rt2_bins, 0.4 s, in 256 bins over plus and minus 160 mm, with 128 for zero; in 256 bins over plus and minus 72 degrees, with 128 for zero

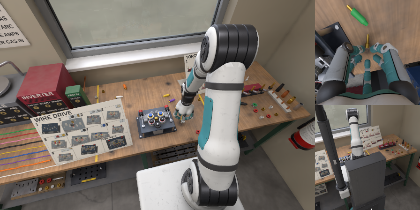R 473 -101 909, 0 0 -100, -96 -27 0, 31, tips 0 -23 147, 22 -7 146, 14 19 147, -14 19 147, -22 -7 147. Base. Camera 16 169 1702, 59 -14 -80, -23 -97 0

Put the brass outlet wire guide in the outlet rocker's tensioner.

0 128 128 124 128 128 127 205 128 128 128 128 128 128 128 128 128 128 128 128 128 128 128 128 128 128
